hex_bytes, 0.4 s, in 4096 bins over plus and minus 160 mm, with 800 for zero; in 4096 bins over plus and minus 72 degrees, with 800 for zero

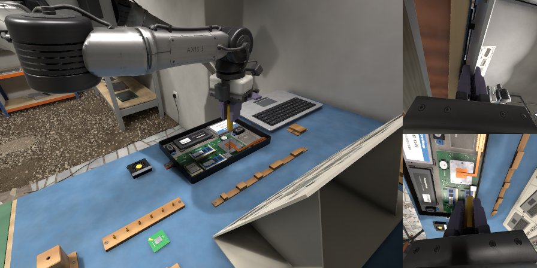R 60 265 506, 0 100 0, 78 0 -63, 16. L 219 394 877, 55 0 -83, 0 -100 0, 5. Base. Camera 406, -4 54 84, 100 7 0

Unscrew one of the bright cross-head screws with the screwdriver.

7EC825803807802DADFFF800800800800800800FFF800800800
